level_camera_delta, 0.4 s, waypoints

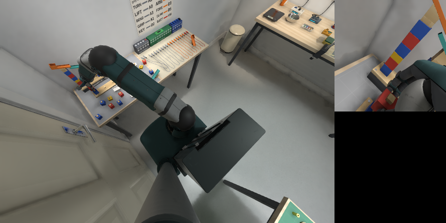R -572 711 470, -9 99 -9, -79 -2 62, 25, tips 15 27 124, 21 68 125, 5 66 125. Base. Camera 1583, 0 93 36, 100 0 0

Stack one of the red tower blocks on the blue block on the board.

R500510502500500500485t501518495i499490497m500493498 B500500500
